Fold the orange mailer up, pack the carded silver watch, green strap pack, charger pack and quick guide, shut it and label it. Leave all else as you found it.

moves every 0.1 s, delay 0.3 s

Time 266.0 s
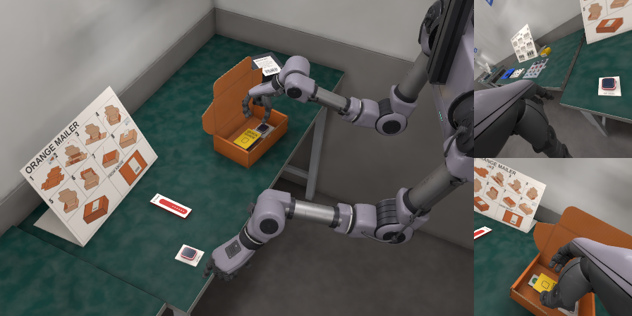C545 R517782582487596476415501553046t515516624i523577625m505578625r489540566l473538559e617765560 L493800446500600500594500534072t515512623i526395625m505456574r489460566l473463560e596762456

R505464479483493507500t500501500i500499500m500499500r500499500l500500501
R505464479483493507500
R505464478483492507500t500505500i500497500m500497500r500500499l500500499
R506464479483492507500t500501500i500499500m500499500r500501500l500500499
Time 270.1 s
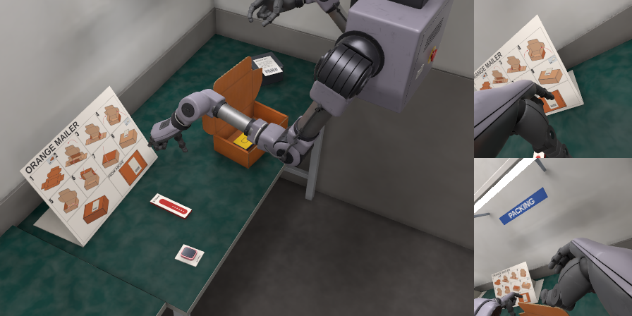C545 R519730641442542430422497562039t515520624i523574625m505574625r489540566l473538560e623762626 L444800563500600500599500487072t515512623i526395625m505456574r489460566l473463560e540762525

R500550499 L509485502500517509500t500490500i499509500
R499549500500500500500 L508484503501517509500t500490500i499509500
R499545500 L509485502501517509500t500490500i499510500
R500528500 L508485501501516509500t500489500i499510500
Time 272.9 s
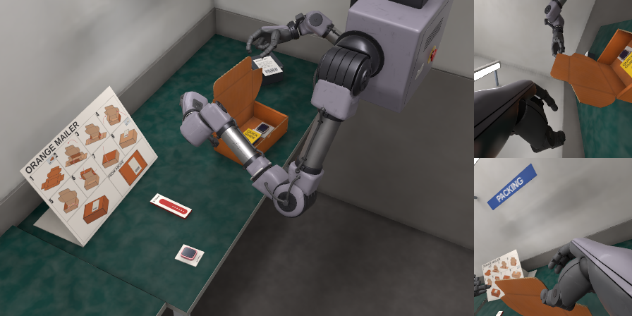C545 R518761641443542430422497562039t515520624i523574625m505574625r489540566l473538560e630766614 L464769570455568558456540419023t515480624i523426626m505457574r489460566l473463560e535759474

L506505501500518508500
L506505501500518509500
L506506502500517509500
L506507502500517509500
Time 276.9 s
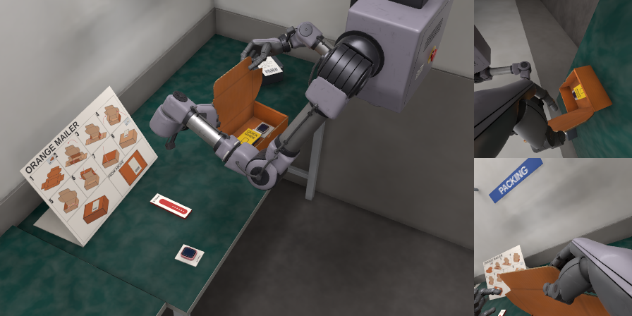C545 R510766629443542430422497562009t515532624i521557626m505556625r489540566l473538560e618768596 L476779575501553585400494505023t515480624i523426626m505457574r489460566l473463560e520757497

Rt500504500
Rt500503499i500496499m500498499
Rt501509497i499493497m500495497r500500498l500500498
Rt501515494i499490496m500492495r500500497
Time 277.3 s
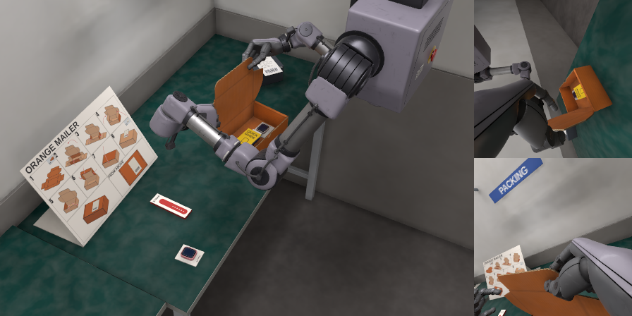C545 R510766629443542430422497562001t515536624i521552626m505552626r489540566l473538560e618768596 L476779575501553585400494505023t515480624i523426626m505457574r489460566l473463560e520757497

Rt502516494r500500497l500500497
R501500500501500501500t502517494i499491496m500492496r500500497
R503501499505501506500t502516494r500500497l500500498
R505501497509501511500r500500497l500500498
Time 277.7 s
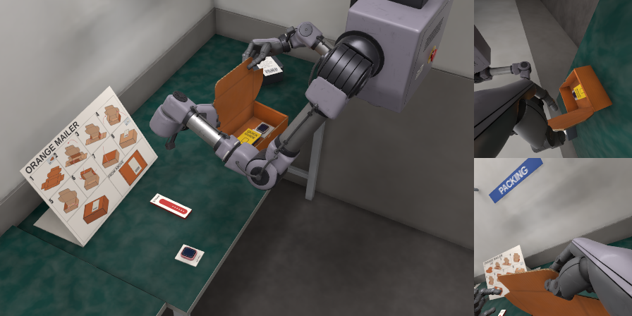C545 R510766629443542430422497562000t515537624i521550625m505550625r489540564l473538558e618768596 L476779575501553585400494505023t515480624i523426626m505457574r489460566l473463560e520757497

R506502495511500514500r500500497l500500498
R506502495511499515500
R505503496512500516500i499489496m500494497r500501497l500501498
R505503495512500516500
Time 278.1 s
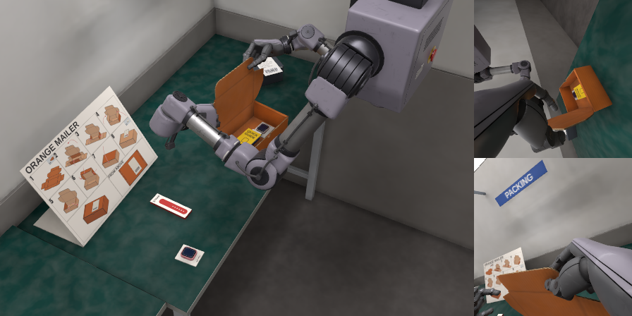C545 R511766629438542434423483562000t515538624i521551625m505550625r489540560l473538555e623768594 L476779575501553585400494505023t515480624i523426626m505457574r489460566l473463560e520757498

R505504495512500515500
R505505495511500515500t500514495i499486495r500501499l500501498
R505506495512500515500
R505507496512500515500
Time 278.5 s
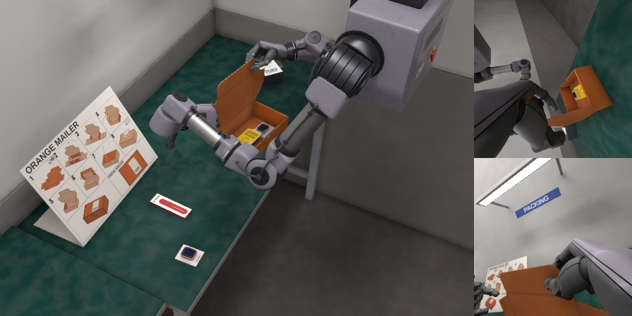C545 R513767627429538441430456556000t517538623i521553626m505549624r488541557l473539553e630768595 L476779575501553585400494505023t515480624i523426626m505457574r489460566l473463560e520757498

R504508496512500515500t498514495i499487495m500497498r500501499l500501499
R503509496512500514500
R503509496512500514500
R503509497512500515500
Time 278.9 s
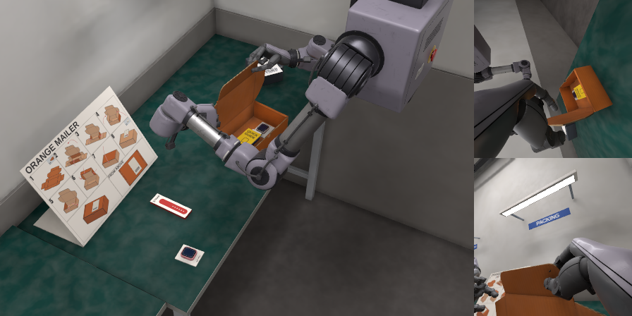C545 R515767626420530448444430545000t518538623i521554627m505548624r488543556l472540551e636767600 L476779575501553585400494505023t515480624i523426626m505457574r489460566l473463560e520757498

R503509497512500516500
R502509497511500516500
R502509498511500516500t497514495m500496499
R502509498512500516500
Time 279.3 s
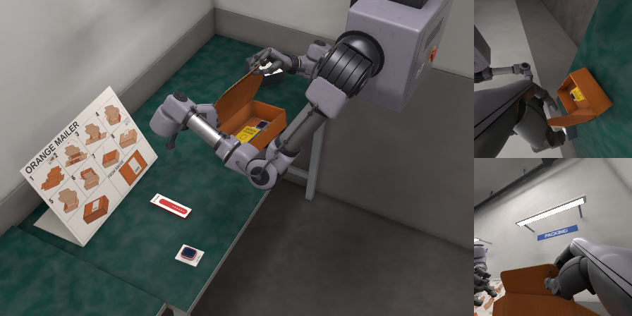C545 R516769625416523452458416533000t518539623i521553626m505548624r488543555l472540551e636766606 L476779575501553585400494505023t515480624i523426626m505457574r489460566l473463560e520757498

R501509499512500515500
R501509499512500515500
R501508499512499515500
R501508499512499515500
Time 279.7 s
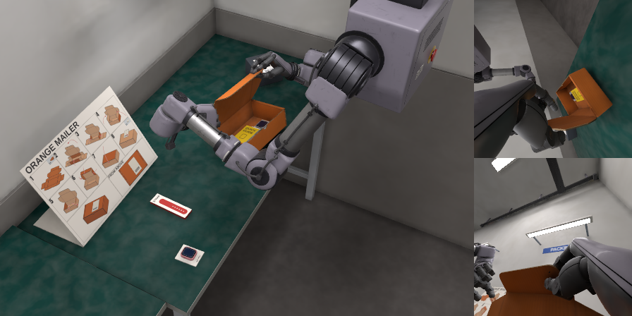C545 R517771624412512455478404518000t516538624i521552626m505549625r488543555l472540550e631766609 L476779575501553585400494505023t515480624i523426626m505457574r489460566l473463560e520757497

R501508499512500516500
R501508499512500515500
R500509500512499515500
R499509501512499515500
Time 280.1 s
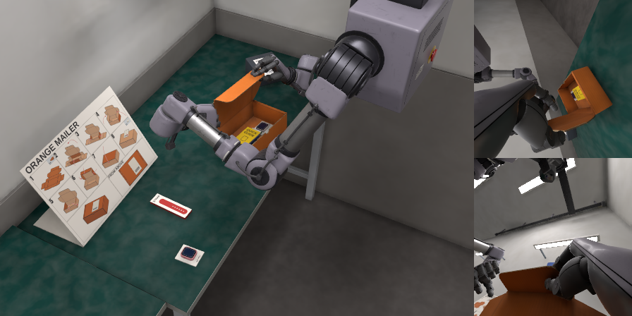C545 R518774624410500456499400500000t516538624i521552626m505550625r488543555l472540550e622766614 L476779575501553585400494505023t515480624i523426626m505457574r489460566l473463560e520757497

R498508501512499515500t498514495i499487495m500494497
R499507500512499514500
R500505500508499509500
R500502500
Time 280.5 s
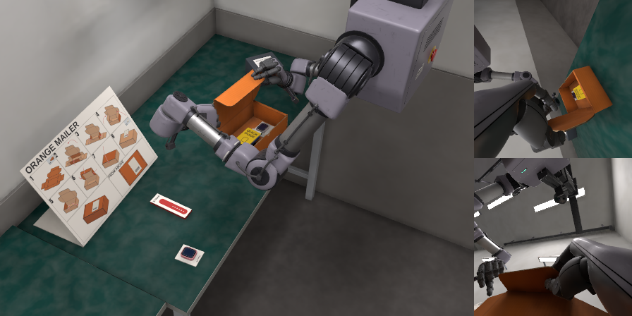C545 R518776624411488455521404484000t515538624i521551626m505550625r488543555l472540550e611763619 L476779575501553585400494505023t515480624i523426626m505457574r489460566l473463560e520757497

hold
hold
hold
hold
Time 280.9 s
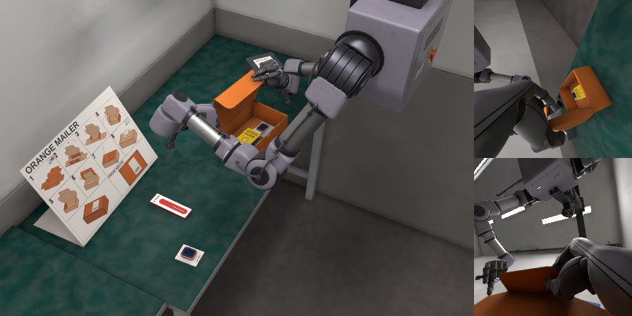C545 R518777624413483454531408475000t515538624i521551626m505549625r488543555l472540550e606761622 L476779575501553585400494505023t515480624i523426626m505457574r489460566l473463560e520757497

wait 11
R500500500499500499500t499511496i499491497m500496498
R500498500495500494500t500504499i500497499m500499499
R500496500491500488500t500499500i500501500m500501500
R501494499488499485500
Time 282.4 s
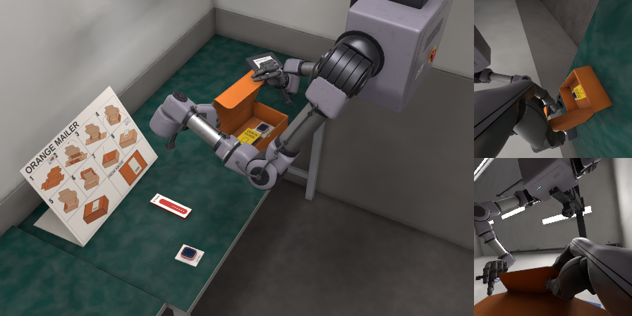C545 R518777624413483454531408476000t515538624i521551626m505549625r488543555l472540550e606762622 L476779575501553585400494505023t515480624i523426626m505457574r489460566l473463560e520757497

R501494499488500484500t499499500i500501500m500501500
R500494500488500484500t500499500
R500494500487500484500t500497500i500504501m500503500
R500493500487500485500t500493500i501510501m500508500r500499503l500499502
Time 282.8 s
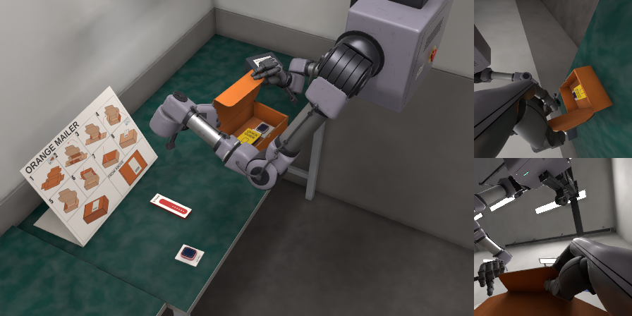C545 R517775624411494455512401490001t515536624i521552626m505551625r488543555l472540550e617765616 L476779575501553585400494505023t515480624i523426626m505457574r489460566l473463560e520757498

R502493501488500485500t500490500i501513497m500512500r500497506l501498505
R512494506491501488500t500489500i502521497m500513500r500497507l501498506
R522494512494501493500t500489500i503526494m500513500r500499506l500499505
R527495515496500495500t500492500i501512500m500509500r500500504l500499504
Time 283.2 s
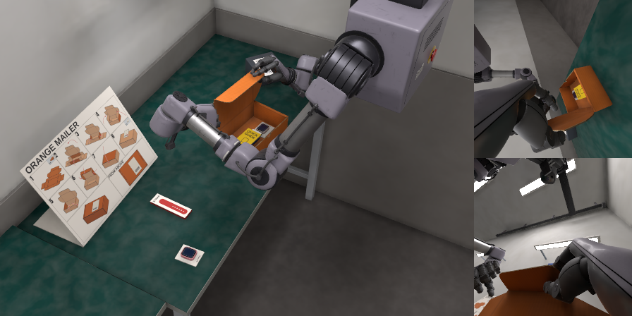C545 R518773624411507455488401510018t515527624i522560626m505561625r489541560l473538554e627766612 L476779575501553585400494505023t515480624i523426626m505457574r489460566l473463560e520757498

R524495514496500496500t500496500i500499502r500500503
R516496508t499500500
R508498503499500499500t500502500
Ri500498500
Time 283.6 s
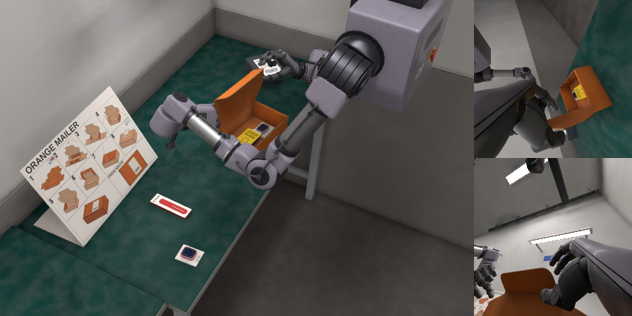C545 R527771629412511455480403515041t515519624i523577625m505572625r489540565l473537559e640764615 L476779575501552585400494505023t515480624i523426626m505457574r489460566l473463560e520757498

R500500501t500502500
hold
hold
hold
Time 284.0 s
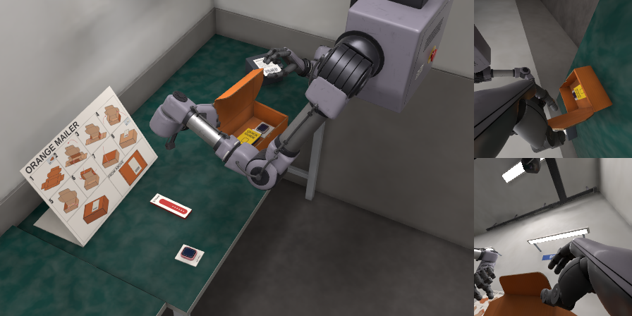C545 R529770630412511455480403516037t515520624i523573625m505572625r489540566l473537559e642763616 L476779575501553585400494505023t515480624i523426626m505457574r489460566l473463560e520757497

Rt500496501i500505501m500496498
Rt500486502i502515502m500483487
Rt500477501i502525501m500474469
Rt500475498i502524498m500477461
Rt500480497i501515497m500489468
hold
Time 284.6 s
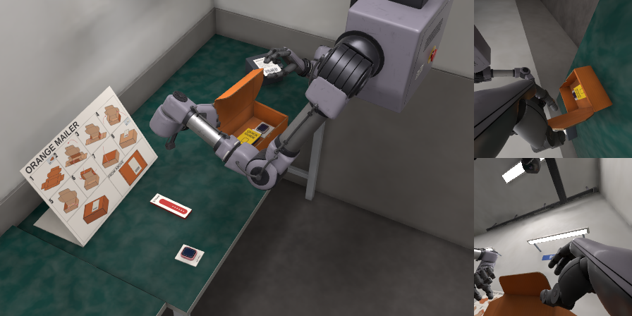C545 R529770630412511455480403516045t515512626i524584627m505559616r489540566l473537559e642763616 L476779575501553585400494505023t515480624i523426626m505457574r489460566l473463560e520757497

Rm500499494
Rm500501496
hold
R500500500501500500500t500506502i500498501
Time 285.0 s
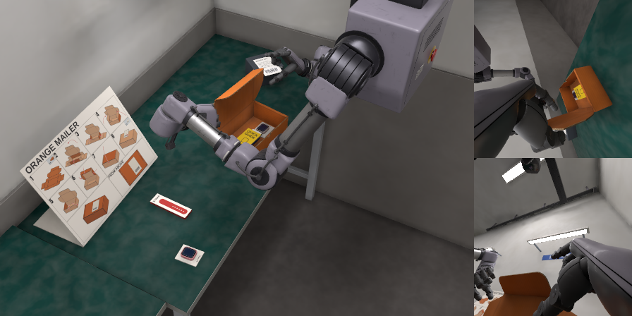C545 R529770630412511455480403516070t515488623i526604625m505543578r489540566l473537559e642763616 L476779575501553585400494505023t515480624i523426626m505457574r489460566l473463560e520757497

R500496502507498502500t500510502i499495501
R501491505514496503500t500512501i499492501
R501488507518495503500t500511500i499491500
R501488506519495503500t500509499i499490499
R501488505519495504500t500509500i499490500
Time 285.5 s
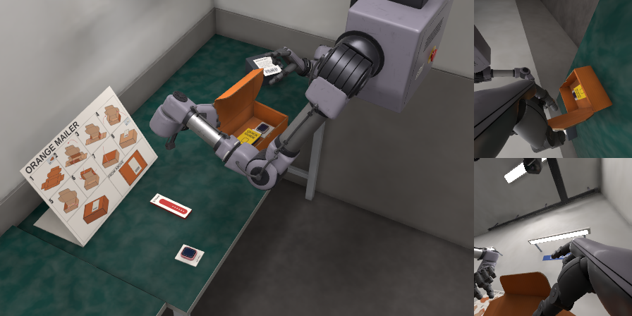C545 R529769631412513454481402509061t515495625i525600626m505544575r489540566l473537559e642762619 L476779574501553585400494505023t515480624i523426626m505457574r489460566l473463560e520757497

R501488505518495504500t500510500i499490500
R501489505518495504500t500511500i499490500
R501490505518496504500t500510500i499490500
R501492505518495504500t500499500i500499500
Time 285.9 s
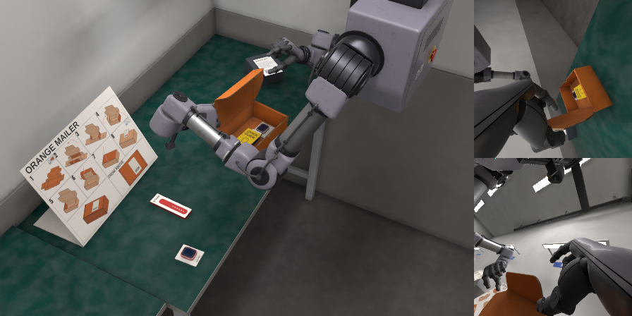C545 R530765633415522452486403481042t515508624i524587626m505544575r489540566l473537559e641760627 L476779575501553585400494505023t515480624i523426626m505457574r489460566l473463560e520757497

R501493505518495503500t500504499i499494499m500500498r500500499
R501495505519495503500t500498500i500497500m500500499r500500501
R501498505518495504500t500503500i500496500
R501500505518495504500t500503500i500497500r500500501
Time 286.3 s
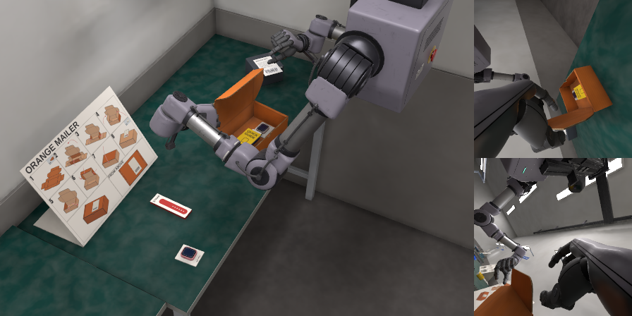C545 R531761635417530453494411455030t515516625i523578626m505544575r489540566l473537559e639757634 L476779575501553585400494505023t515480624i523426626m505457574r489460566l473463560e520757497

R501501505518496504500t500511498i499490498m500500498r500500497l500501499 L500500500
R501504505519495503500t500501500i500499500m500500501r500500499l500500501
R502506504519495503500i500503501l500500501
R501508504518495504500t500496501
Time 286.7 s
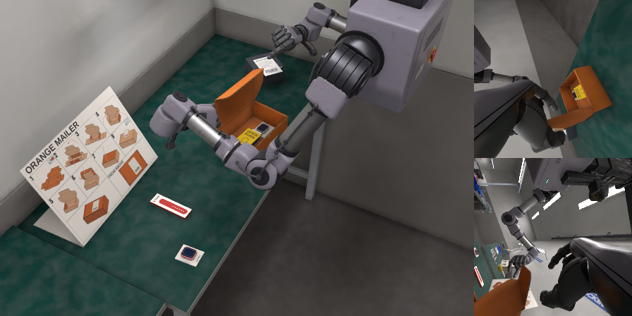C545 R531761637418537457502426433023t515519624i523572625m505544574r489540566l473537559e637755638 L476779575501553585400494505023t515480624i523426626m505457574r489460566l473463560e520757497

R501511504518495504500i500502500r500500501
R501513504518495503500
R501513504519496503500
R501515505519496503500
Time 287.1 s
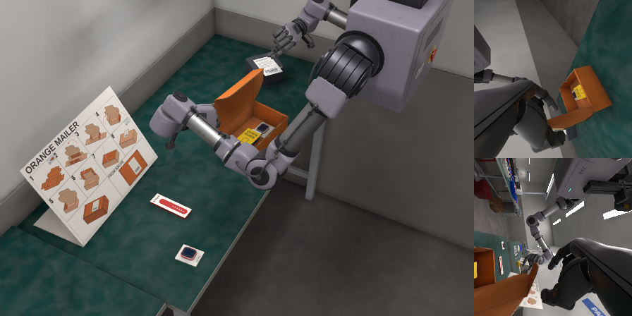C545 R532764640419544462511448416023t515520624i523573626m505544574r489540565l473537560e635754639 L476779575501553585400494505023t515480624i523426626m505457574r489460566l473463560e520757497

R502516505518495503500
R502517504518495503500
R501517504519495504500
R501516504518496503500
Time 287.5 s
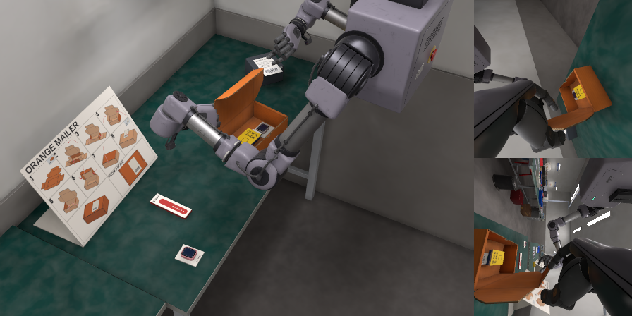C545 R532770642419550470519473406023t515520624i523573625m505544574r489540566l473537560e632756638 L476779575501553585400494505023t515480624i523426626m505457574r489460566l473463560e520757497

R501514504516496503500
R501510502510497502500
R501505501505499501500
hold
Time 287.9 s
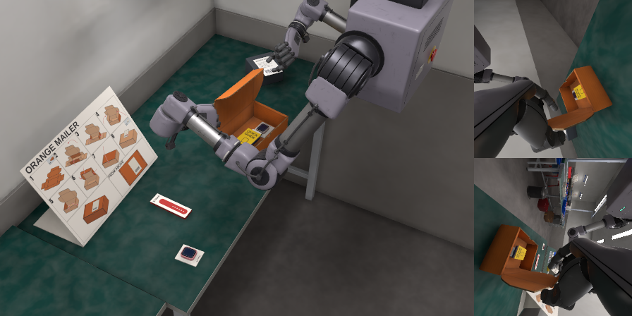C545 R533777644418552477526499403023t515520624i523573625m505544574r489540566l473537560e631758635 L476779575501553585400494505023t515480624i523426626m505457574r489460566l473463560e520757497

hold
hold
R490506498 L501506510500501501500
R480513496 L503513521
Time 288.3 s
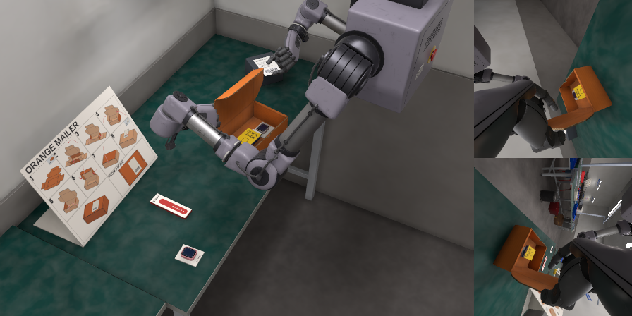C545 R533779644417553480528506404023t515520624i523573625m505544574r489540566l473537560e631758634 L476779575501553585400494505023t515480624i523426626m505457574r489460566l473463560e520757498

R475516495 L503516527500501500500
R478514495 L503514524499501500500
R487509497 L502508514499501500500
L501504505
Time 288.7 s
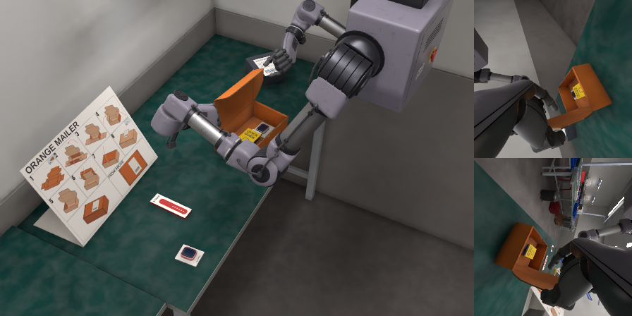C545 R528783643417552480528506404023t515520624i523573625m505544574r489540566l473537560e622761629 L477783580502552585400493506023t515480624i523426626m505457574r489460566l473463560e521758506

hold
Rt500502500i500499500 L500500500t500499500i500501500
Rt500506500i499496500 Lt500495500i500505500
R500500500
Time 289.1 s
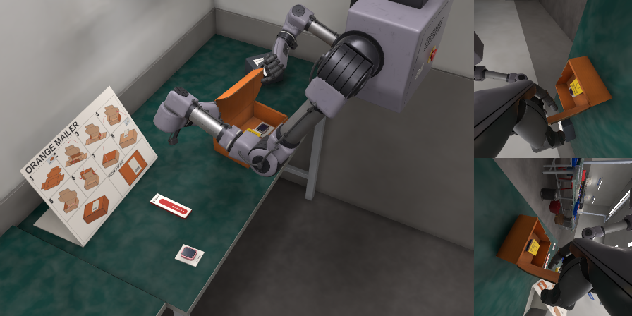C545 R523786643417552480528506404023t515520624i523573625m505544574r489540566l473537560e617761627 L478786585503553585400494508023t515480624i523426626m505457574r489460566l473463560e522758511

Rt500505500i499495500 Lt500496500i500505500
Rt500504500i499495500 Lt500497500i500505500
Rt500504500i500495500 Lt500497500i500505500
Rt500504500i500495500 Lt500497500i500505500
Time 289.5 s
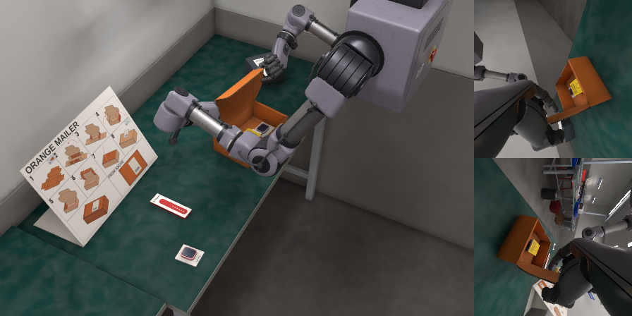C545 R523786643417553480527506404016t515525624i522569626m505544574r489540566l473537560e618761627 L478786586503553585400494507017t515476624i522431626m505457574r489460566l473463560e522758511

Rt500504500i500495500 Lt500497500i500505500
Rt500504500i500495500 Lt500496500i500505500
Rt500504500i500495500 Lt500496500i500505500
Rt500505500i500495500 Lt500496500i500505500
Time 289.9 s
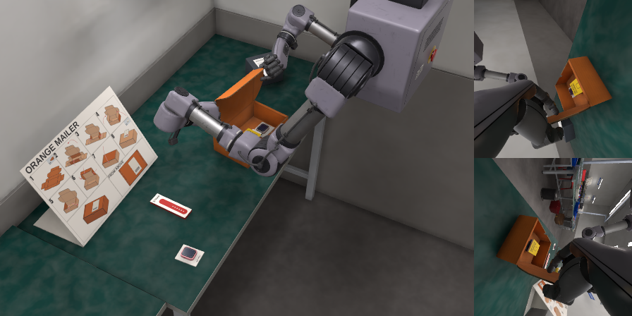C545 R523786643417553480527506404008t515530624i522563626m505544574r489540566l473537560e618761627 L478786586503553585400494507011t515472624i522437626m505457574r489460566l473463560e522758511

Rt500505500i500495500 Lt500496500i500505500
Rt500499500i500495500 Lt500496500i500506500
Rt500503499i499496499 Lt500499500i500502499
Rt501511497i499490496m500500497r500500498l500500498 Lt500494498i499508496m500500499r500500499l500500499
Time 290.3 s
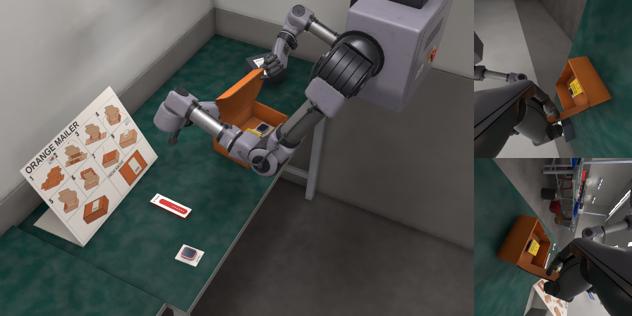C545 R523786643417553480527506404001t515534625i521557626m505544574r489540566l473537560e618761627 L478786586503553585400494507003t515468624i521443626m505457574r489460566l473463560e522758511

Rt502518494i499486493r500500497 Lt501488496i499514494m500500497r500500497l500500497
R501500499500501500500t502517494i499484492m500500497r500500497l500500497 L501500500t502485495i499516493
R506500494500504500500i498483492m500500497r500500497 L507500496501496500500m500500497r500500497l500500497
R511501488499507501500m500500497r500500497l500500498 L514501493503491499500t502488496i499514493m500500497r500500497l500500498
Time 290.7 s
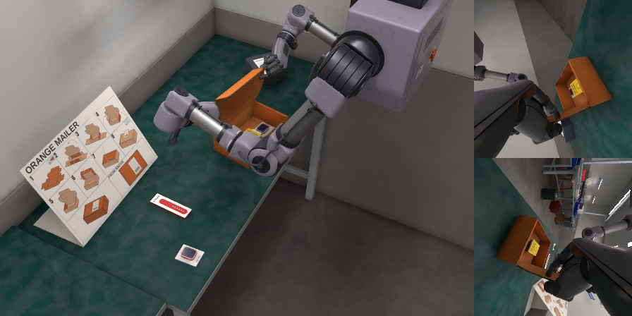C545 R523786642417553480528506404000t515537624i521555626m505544573r489540565l473537559e618761627 L478786585503553585400494508000t515465624i521446625m505456573r489460566l473463559e522758511

R513503483498511503500m500500497r500500497l500500498 L519503492504487498500m500500497r500500497l500500498
R509503483497515505500m500500497r500500497l500500498 L517502496506485498500i499513494m500500497r500500497l500500498
R505501485496517506500t503514495i499487494m500500497r500501497l500500498 L514502499506484498500m500500497r500499497l500500498
R503501485496517506500 L514501501507484497500t503486495i499510496m500500497l500499498
